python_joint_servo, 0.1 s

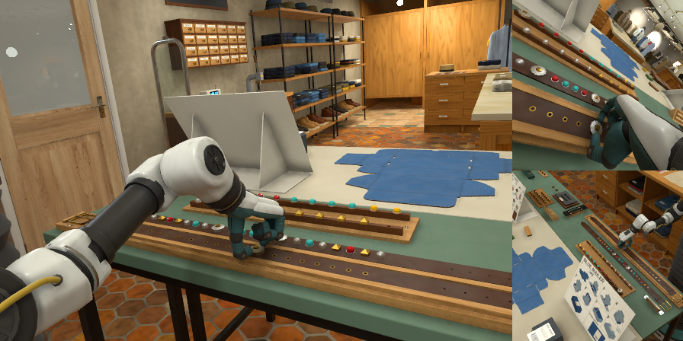R joints -10 26 116 9 -67 27, 408 -355 21, 5 -1 -100, 97 -24 5, 12, tips 17 27 107, 18 65 108, 7 44 67, -10 40 59, -21 40 53. Torso joints 418. Base. Camera -107 -703 343, 81 53 -27, 52 -85 -10
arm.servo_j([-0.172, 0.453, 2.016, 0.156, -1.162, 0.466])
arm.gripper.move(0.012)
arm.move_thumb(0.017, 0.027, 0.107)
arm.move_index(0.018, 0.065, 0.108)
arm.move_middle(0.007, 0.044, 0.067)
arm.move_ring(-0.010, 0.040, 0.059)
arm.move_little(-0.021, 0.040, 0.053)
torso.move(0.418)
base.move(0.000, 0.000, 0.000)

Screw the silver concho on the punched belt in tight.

arm.servo_j([-0.069, 0.202, 1.938, -0.288, -1.352, 0.778])
arm.gripper.move(0.000)
arm.move_thumb(0.018, 0.033, 0.105)
arm.move_index(0.019, 0.057, 0.105)
arm.move_middle(0.007, 0.044, 0.064)
arm.move_ring(-0.010, 0.040, 0.058)
arm.move_little(-0.021, 0.041, 0.052)
